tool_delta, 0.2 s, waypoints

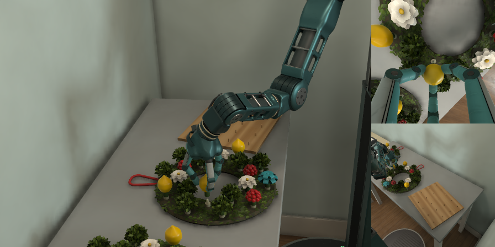R 8 747 1109, 0 100 1, 96 0 -29, 35, tips 0 -25 152, 23 13 152, -22 13 152. Base. Camera 1695, -3 45 89, 100 7 0

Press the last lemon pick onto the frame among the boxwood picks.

R500500514500500500485t500520490i475485485m525485485 B500500500
